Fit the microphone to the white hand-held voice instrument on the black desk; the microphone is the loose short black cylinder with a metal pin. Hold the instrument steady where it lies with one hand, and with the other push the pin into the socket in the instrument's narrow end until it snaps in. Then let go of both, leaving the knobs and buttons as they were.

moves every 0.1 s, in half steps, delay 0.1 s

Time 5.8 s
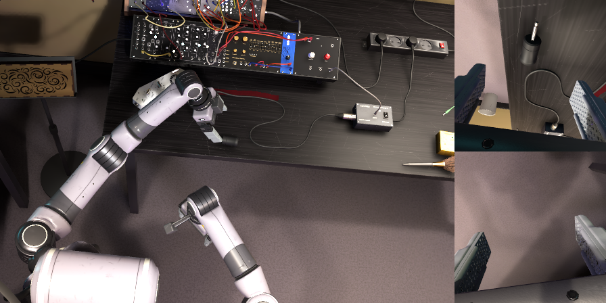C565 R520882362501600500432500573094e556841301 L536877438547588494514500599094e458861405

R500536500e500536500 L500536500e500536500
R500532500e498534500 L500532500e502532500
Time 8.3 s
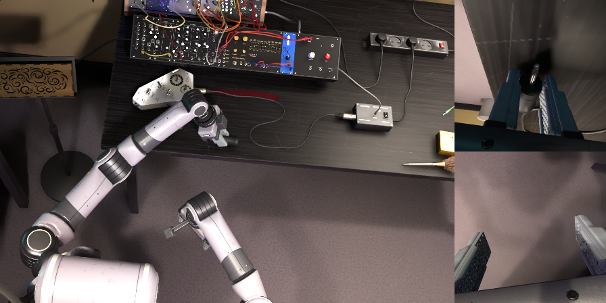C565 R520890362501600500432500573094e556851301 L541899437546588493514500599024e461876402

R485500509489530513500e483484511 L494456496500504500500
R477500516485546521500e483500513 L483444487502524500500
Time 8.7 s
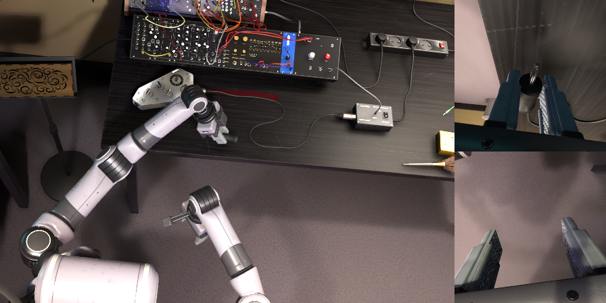C565 R517890364491599494449500586056e553849303 L540891436546588490522500598024e461871403

R464498530490570537500 L437476456500564502500
R464498534494572538500 L429490455502566502500e465510520
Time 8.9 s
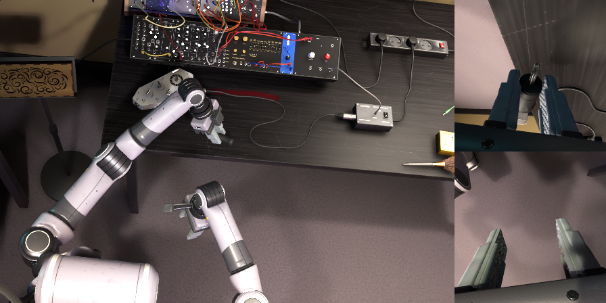C565 R513890366477597493471500596056e552852304 L535886432542589481542500591024e460869404

R464496536501572540500 L427498453500566502500e457508523
R464496538507572540500e536544474 L425502453500566502500e445502524
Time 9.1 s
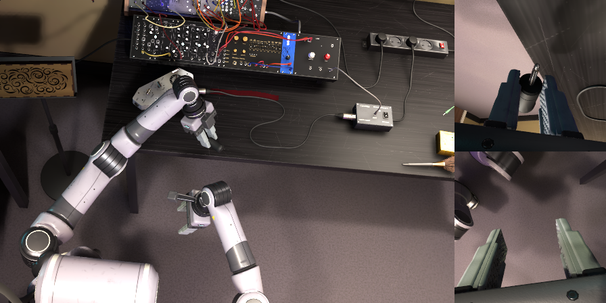C565 R510890370463593499498500600056e553855304 L527885428536589472563499578024e456870406

R469496540511572539500 L425504453500568502500e435490524
R471494544516572537500 L425506453500568502500e433476524
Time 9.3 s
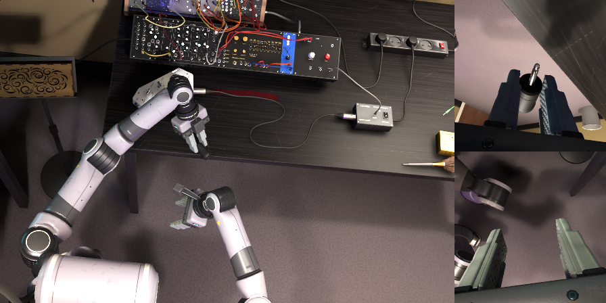C565 R506889374451586513525500597056e557859301 L519885423527589465580500561024e451870408

R475494544520572533500 L425506455500564502500e435472522
R479494541522568529500 L433506462500554500500e447476515
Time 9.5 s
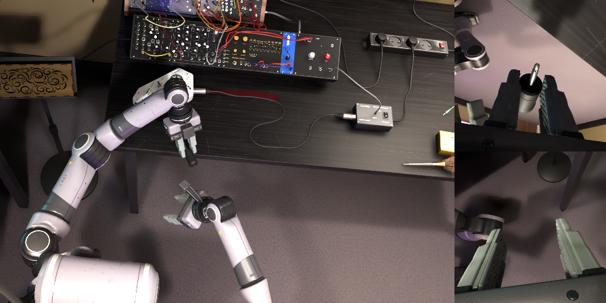C565 R503889379445578532550499587056e561863297 L511885418517590459592500539024e444868411

R482494537526564524500 L446504469498546500500e456474509
R484494533525558520500e509492487 L458504477498534500500e466480506
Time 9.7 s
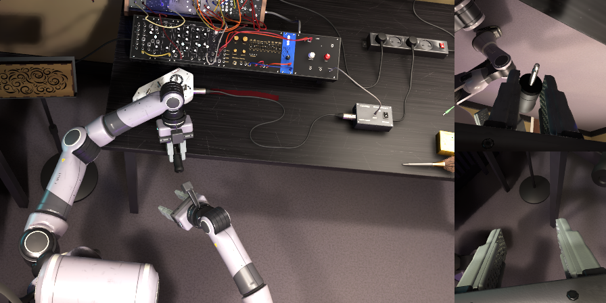C565 R500888384448569551570500571056e564864294 L504886414508590457598500519024e438865413

R486494529525552514500e498502502 L469502482500518500500e474486506
R488496527525548512500e489518515 L475504486500510502500e476488504
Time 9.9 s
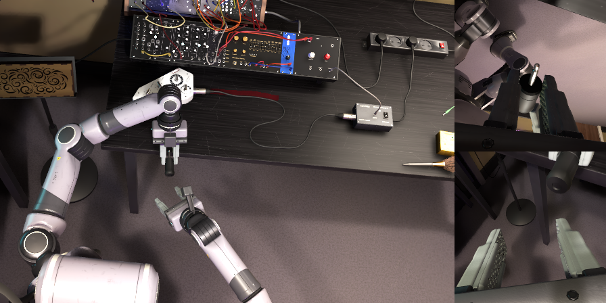C565 R499888387457559568584500554056e565863292 L499886411502590456600500505024e434863414

R488496527525548510500e480538525 L483502489e488492503
R490494529527552508500e464558538 L492500495500502500500e492498503
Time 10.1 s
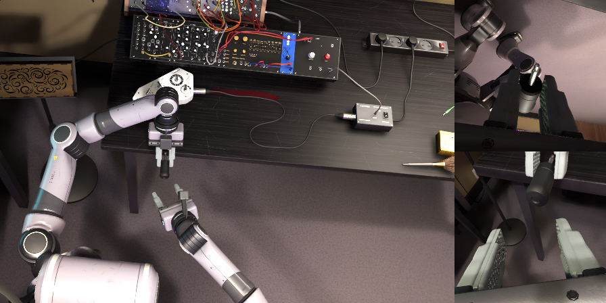C565 R497887390468551580592499538056e564865294 L496887410500590456600500501024e431862414

R494492526526550506500e458560539
R497490518522540505500e460544533
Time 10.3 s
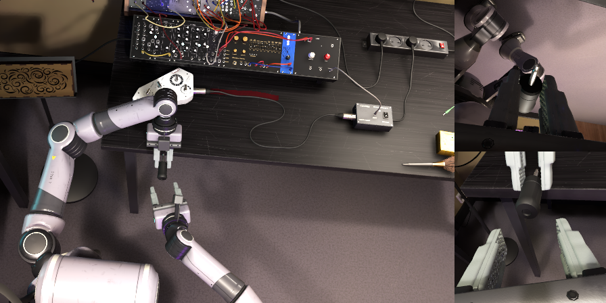C565 R496887393482542589598499520056e561871298 L495887409500590456600501500024e430862414

R499496510514526501500
R500498506
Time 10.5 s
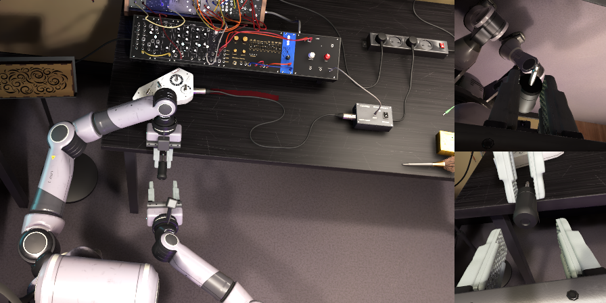C565 R496886395495534594600500505056e556876301 L495887409500590456600500500024e430862414

R502500502502502500500
hold
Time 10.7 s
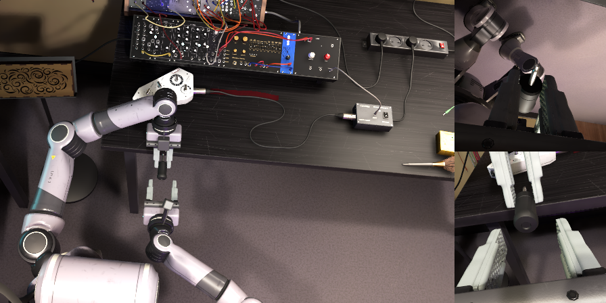C565 R495886396500531595600500500056e555877303 L495887409500590456600500500024e430862414

hold
R498498504
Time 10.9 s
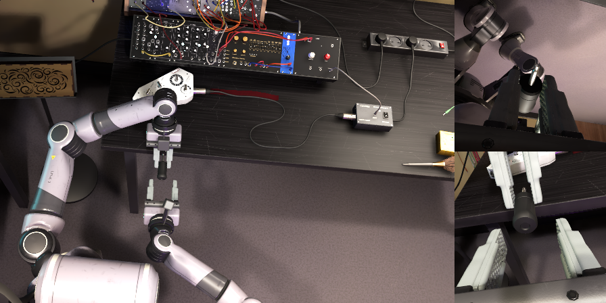C565 R496885396499531595600500501056e555877303 L495887409500590456600500500024e430862414

R499496512
R497492522
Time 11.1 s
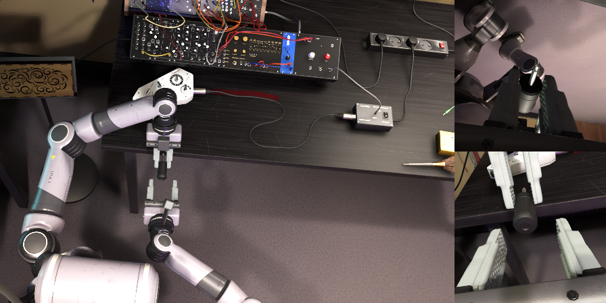C565 R496885396499531595600500501056e555877303 L495887409500590456600500500024e430862414

R496490528
R496490526500502500500
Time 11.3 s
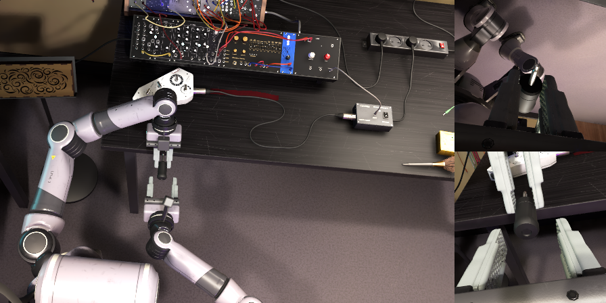C565 R495885399499531595600500501056e553877304 L495887409500590456600500500024e430862414

R497492520500502500460
R501496512500500500460
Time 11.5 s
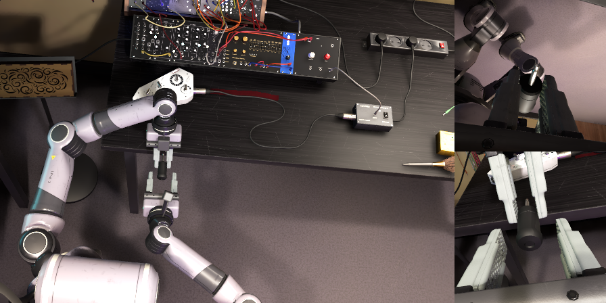C565 R495884402500531595600500500056e552876305 L495887409500590456600500500024e430862414

R500498504500500500460
hold
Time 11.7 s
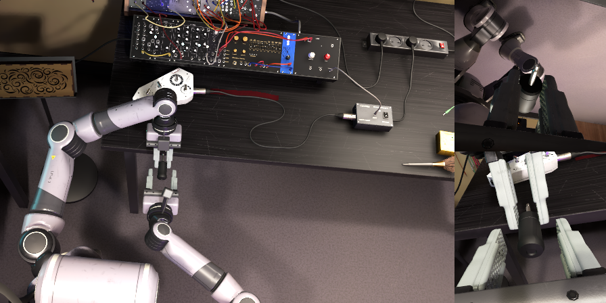C565 R495883403500531595600500500056e551876306 L495887409500590456600500500024e430862414

R500498500500500500471
hold
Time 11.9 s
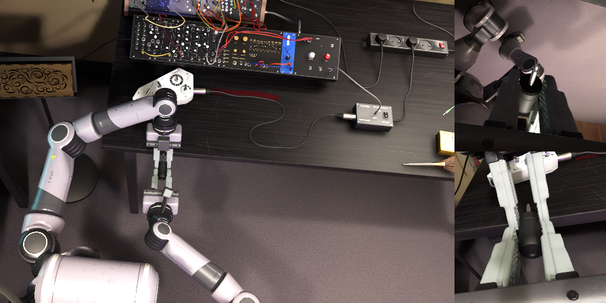C565 R495883403500531595600500500026e551876306 L495887409500590456600500500024e430862414

R500500500 L500500500500500500536
L500502500
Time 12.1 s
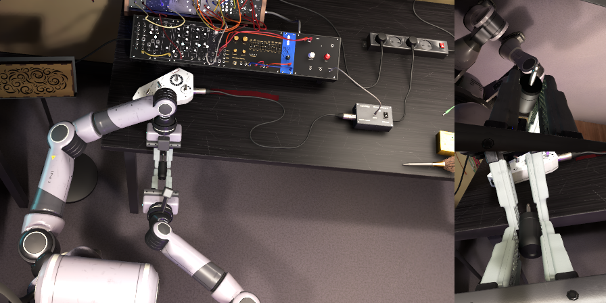C565 R495883403500531595600500500026e551875306 L495887409500590456600500500024e430862414

hold
hold
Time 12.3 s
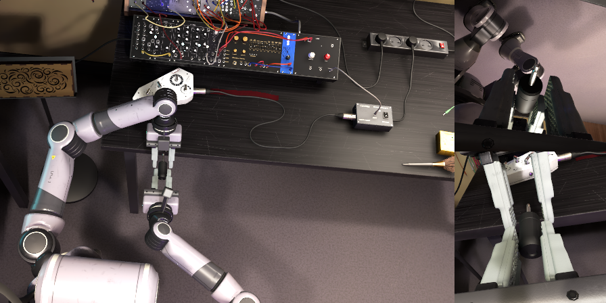C565 R495883403500531595600500500026e551875306 L495887409500590456600500500050e430862414

L500500500500500500534
L500488524516500499500e498478498
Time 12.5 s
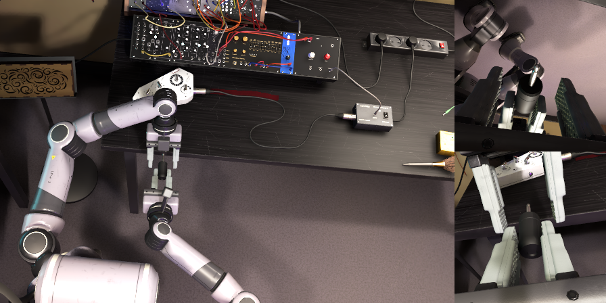C565 R495883403500531595600500500027e551875306 L495887409500590456600500500074e430862414

L500470560538500500500e498440494
L495466576538480502500e488432493
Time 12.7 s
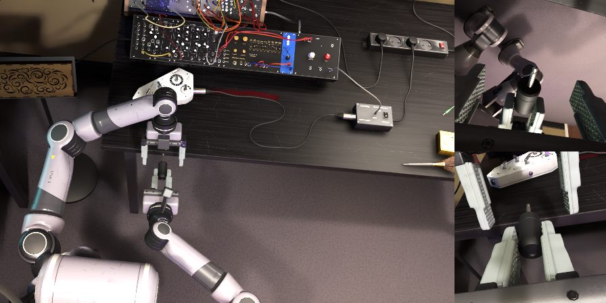C565 R495883403500531595600500500027e551876306 L495885413500593463600500500094e430860414

L489484573522450503500e474458496
L482502569510432501500e464486498
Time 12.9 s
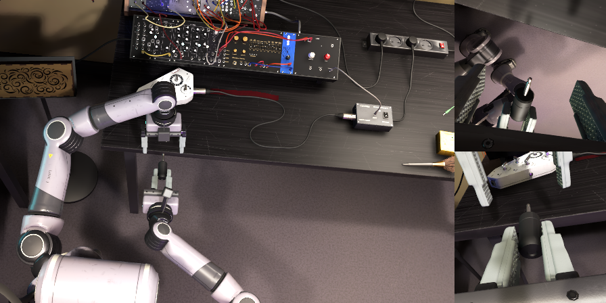C565 R495883403500531595600500500027e551875306 L495882421503597476599500510094e429852413

L480506567506426502500e468496500
L480504565504426502500
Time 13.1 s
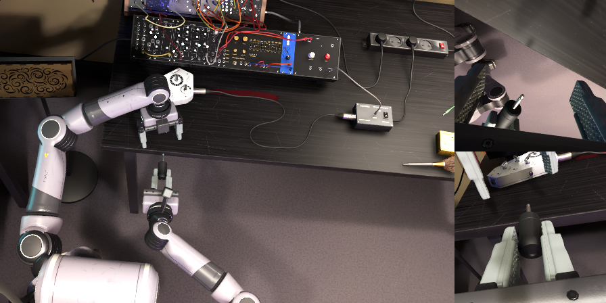C565 R495883403500531595600500500027e551876306 L493882428508598480593500537094e425851413

L480504565502426502500
L480504565502426504500
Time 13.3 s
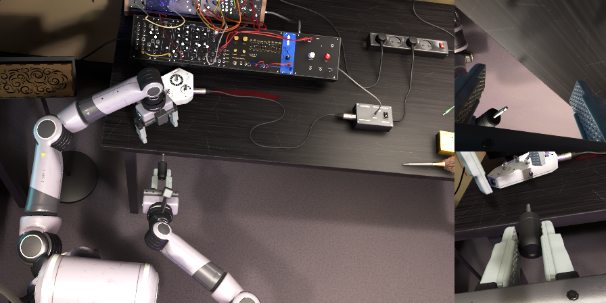C565 R495883403500531595600500500027e551876306 L491883436512598484579500561094e423851413

L480506565502426506500
L478506566502428506500
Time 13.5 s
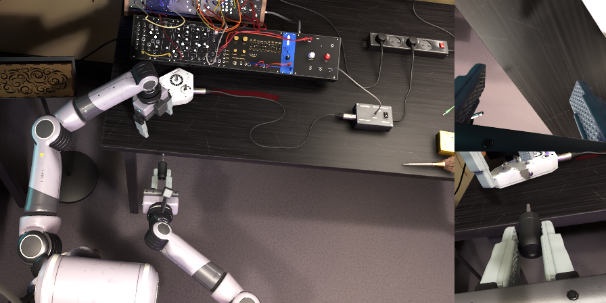C565 R495883403500531595600500500027e551876306 L489883443514598489559500580094e421851413

L478504566502428504500e502492498
L478504564502426504500e508490499
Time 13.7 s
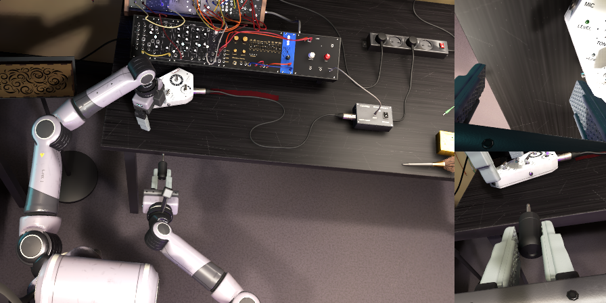C565 R495883403500531595600500500027e551876306 L486884450515599494536501593094e421851413

L478504564500426506500e518492497
L480504559500432506500e526494498
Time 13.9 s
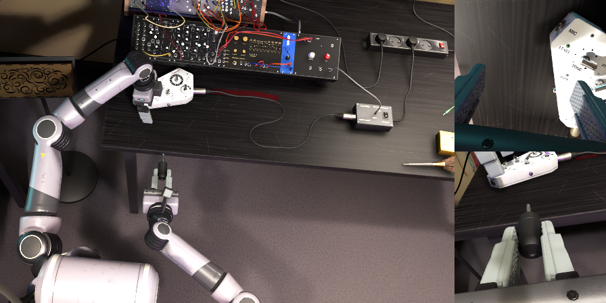C565 R495883403500531595600500500027e551876306 L484884457514599499508500600094e422850413

L481504553500440504500e528494498
L485504543500450502500
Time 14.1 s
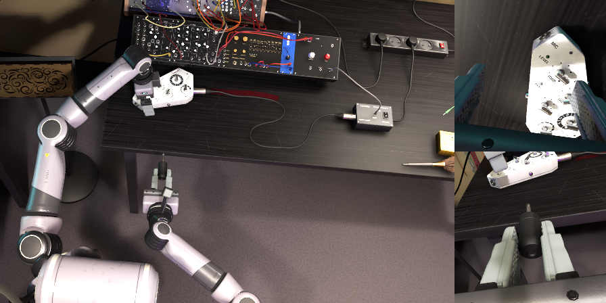C565 R495883403500531595600500500027e551876306 L482885463512599502483500599094e425849413

L486502533500462502500
L491502521500478502500
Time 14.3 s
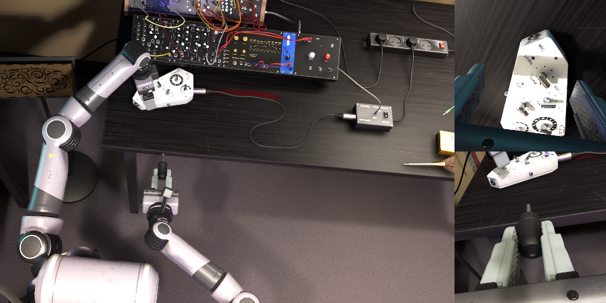C565 R495883403500531595600500500027e551876306 L480885468511599504466500594094e428849413

L499500508500492502500
L500500502
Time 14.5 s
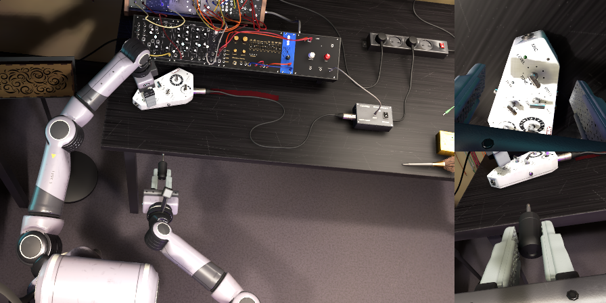C565 R495883403500531595600500500027e551876306 L480885470510599504460500592094e430848412

L500500500500500500500
hold
L500508500
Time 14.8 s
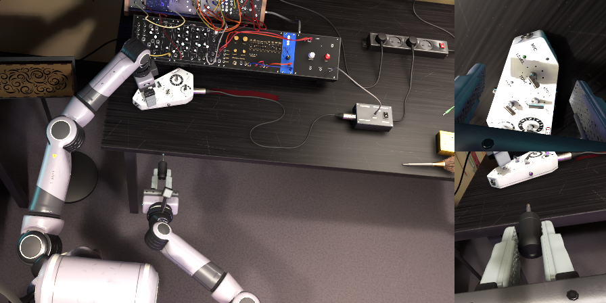C565 R495883403500531595600500500027e551876306 L480885470510599504460500592094e431848412

L500520502
L498530504
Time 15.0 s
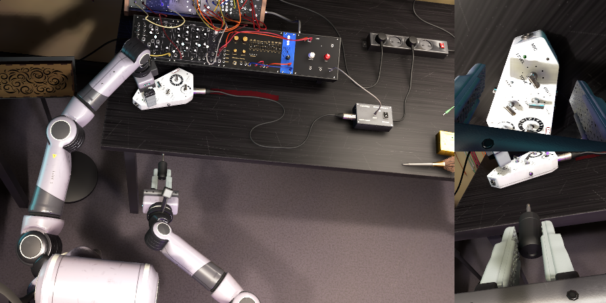C565 R495883403500531595600500500027e551876306 L480886470510599504460500592094e431849412

L498536502
L498540502500502500500
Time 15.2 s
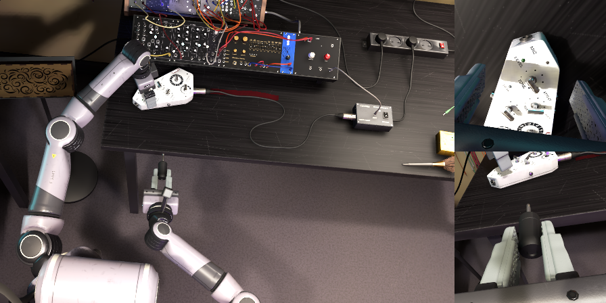C565 R495883403500531595600500500027e551876306 L480889470510599504460500592094e430850413

L500540500
L500532500
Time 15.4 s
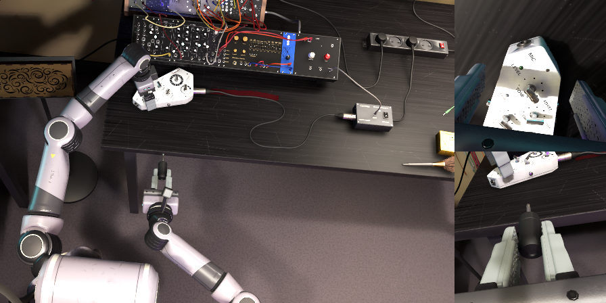C565 R495883403500531595600500500027e551876306 L479893470510599504461500592094e428852413

L500522500
L500512500
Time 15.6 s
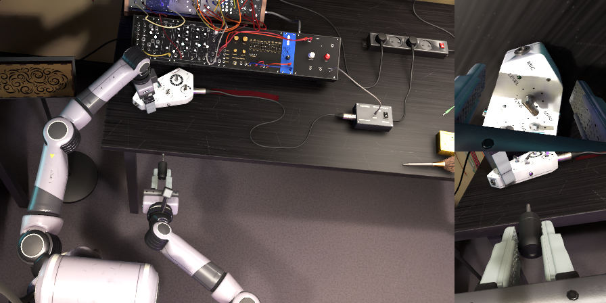C565 R495883403500531595600500500027e551876306 L479897470510599504461500592094e427854414

hold
hold
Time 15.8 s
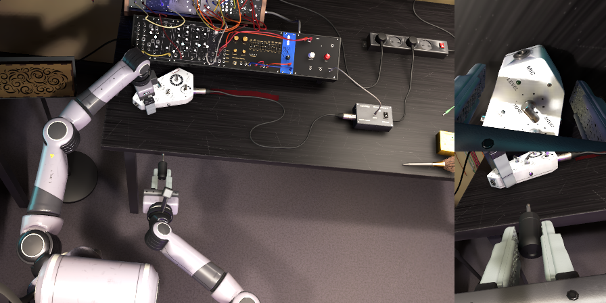C565 R495883403500531595600500500027e551876306 L479899470510599504461500592094e427855414

L500500500500500500460
L500500500500500500460
L500500500500500500460
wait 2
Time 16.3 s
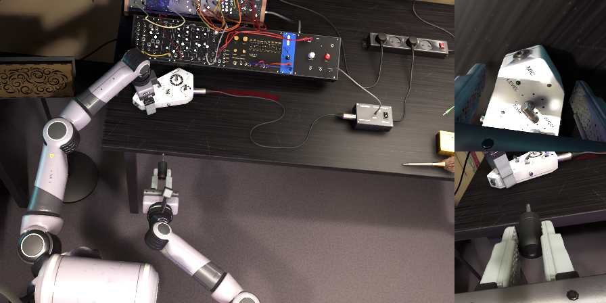C565 R495883403500531595600500500027e551876306 L479899470510599504461500592094e427855414

L500500500500500500460
L502500498500498500490
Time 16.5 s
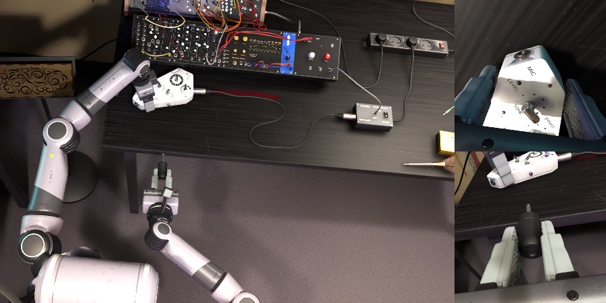C565 R495883403500531595600500500027e551876306 L479899470510599504461500592073e427855414

L505500492500494500490
L509500481500490500490
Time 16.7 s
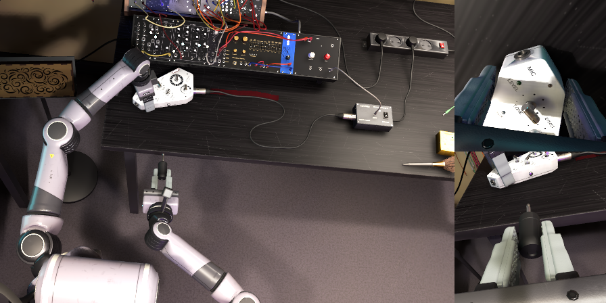C565 R495883403500531595600500500027e551876306 L479899470510599504460500592073e427855414

L514500467500486500500
L519500459500482500500e476494500
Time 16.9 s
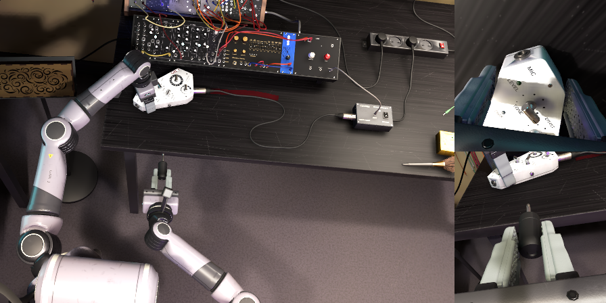C565 R495883403500531595600500500027e551876306 L480899468510599505457500590073e425855414

L521500455498480500500
L521500457498480500500
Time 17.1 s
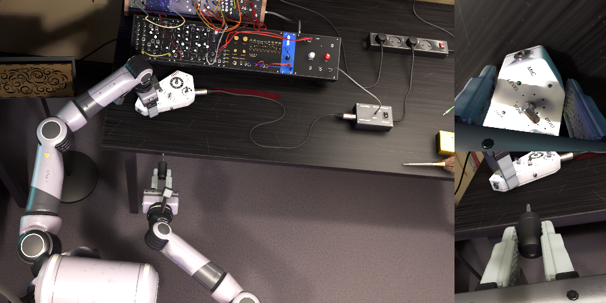C565 R495883403500531595600500500027e551876306 L482899464509599506450500587073e422855414

L521500457500480500500
L523500456500482500500
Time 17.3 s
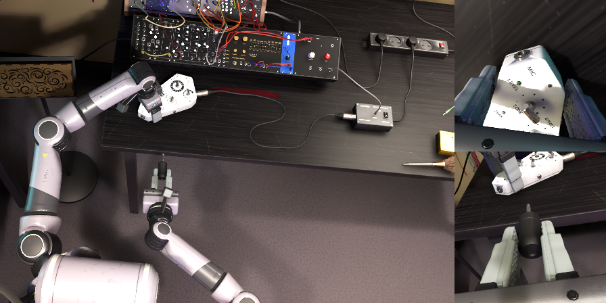C565 R495883403500531595600500500027e551876306 L484899459509599506443500582073e421854414

L523500458498480500500
L521500459498480500500
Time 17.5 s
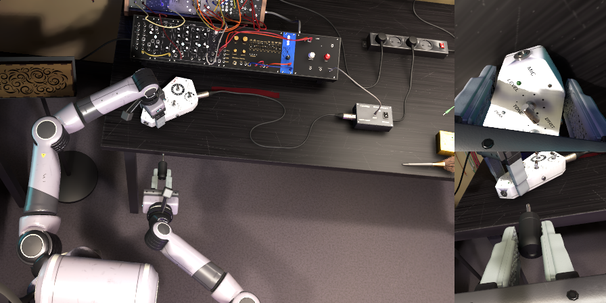C565 R495883403500531595600500500027e551876306 L486899455508599507437500577073e420854414

L523500458500480500500
R500500500 L523500458500480500500
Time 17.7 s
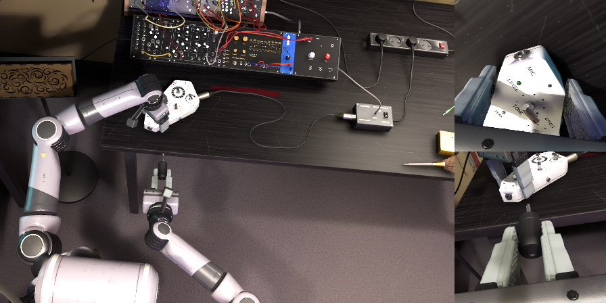C565 R495883403500531595600500500027e551876306 L488899450507599508430500572073e420854414

R500506502 L523500460498480500500
R500516506500502500500 L523500458498480500500e512490499
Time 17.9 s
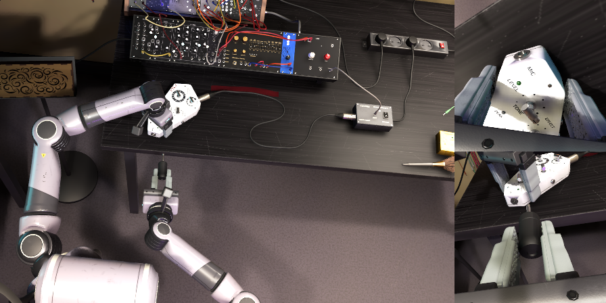C565 R495883403500531595600500500027e551876306 L491899446507599509424500566073e421854414

R501524510 L523500460500480500500
R501530512500502500500e494500504 L524500462500482500500
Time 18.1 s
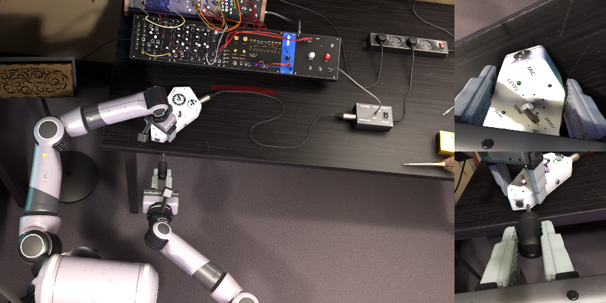C565 R495885404501531595600500499027e550876306 L493899442506599509419500559073e422853414

R501534514500504500500e495472508 L520500471500484500500
R499530514e491456513 L515500479498490500500
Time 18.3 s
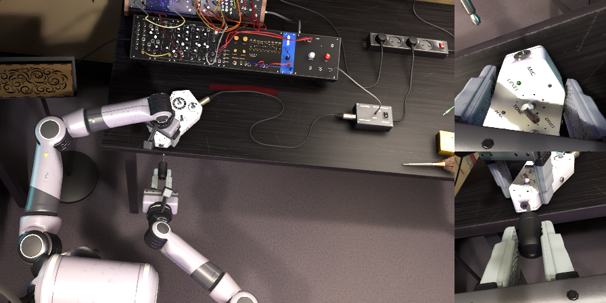C565 R495888405501531595600500498027e550877307 L496899438506599509415500553073e423852414

R501522510500502500500e495458508 L505500490498496500500
R502514506500502500500e494470506
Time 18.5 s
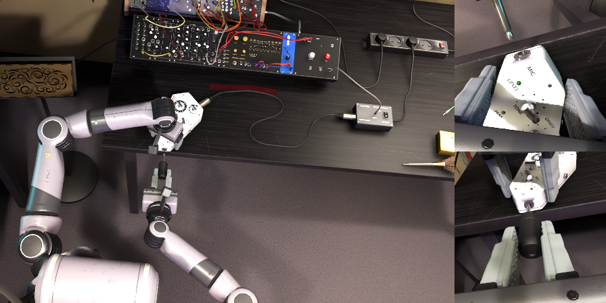C565 R495891407503531595600500497027e549872308 L497899435505599509413500549073e424852414

Re498484502 L500500498500500500500
R500502500
